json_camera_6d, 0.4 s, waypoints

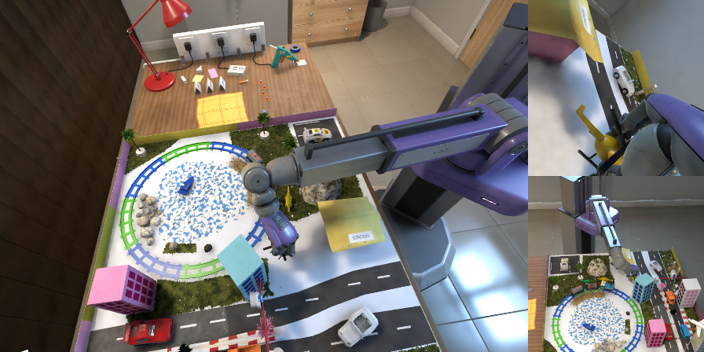R 45 201 727, -13 73 67, 75 52 -42, 23, tips 15 25 122, 24 63 123, 7 64 122, -8 28 65, -17 31 57. Camera 804, -6 -57 -82
{"arm": {"position": [0.045, 0.201, 0.727], "rotation": [0.654, -0.442, 0.614, 0.745, 0.519, -0.419], "gripper": 0.023, "thumb": [0.015, 0.025, 0.122], "index": [0.024, 0.063, 0.123], "middle": [0.007, 0.064, 0.122], "ring": [-0.008, 0.028, 0.065], "little": [-0.017, 0.031, 0.057]}}

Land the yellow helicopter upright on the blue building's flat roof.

{"arm": {"position": [0.027, 0.141, 0.634], "rotation": [0.923, -0.119, 0.367, 0.322, 0.764, -0.560], "gripper": 0.008, "thumb": [0.016, 0.038, 0.118], "index": [0.023, 0.057, 0.122], "middle": [0.006, 0.059, 0.121], "ring": [-0.009, 0.028, 0.064], "little": [-0.016, 0.031, 0.058]}}
